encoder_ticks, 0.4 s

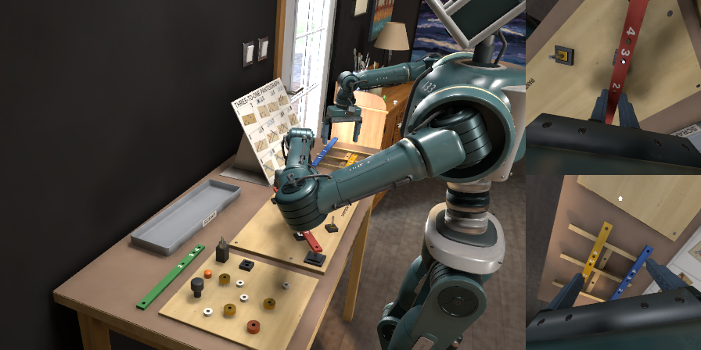R joints 78 80 -89 110 -96 80 -100, 389 -399 104, 1 0 -100, 76 65 0, 110. L joints 60 28 -77 107 64 -94 24, 396 73 51, 0 -1 -100, 77 63 0, 19. Torso joints 493. Base. Camera 102 1058 642, 33 -84 -43, -92 -39 4
2935,2957,1032,3296,955,2957,912,110,2730,2368,1167,3260,2776,973,2318,19,493,0,0,2048

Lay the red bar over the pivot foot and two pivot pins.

2935,2957,1032,3296,955,2957,912,110,2731,2369,1168,3254,2777,974,2311,0,493,0,0,2048
